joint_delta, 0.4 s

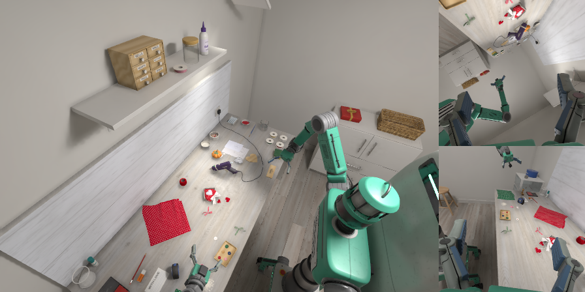R joints 152 21 -45 125 61 -88 19, 351 -380 357, 34 90 -29, 93 -37 -4, 116. L joints 131 39 18 89 37 -63 39, 559 250 357, 8 -95 -30, 95 -2 32, 116. Torso joints 336. Base. Camera 407 582 1386, 24 -68 -70, -93 -36 3

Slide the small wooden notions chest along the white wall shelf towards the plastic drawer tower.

R494504503500501503494500 L495500501499501501496500 T542
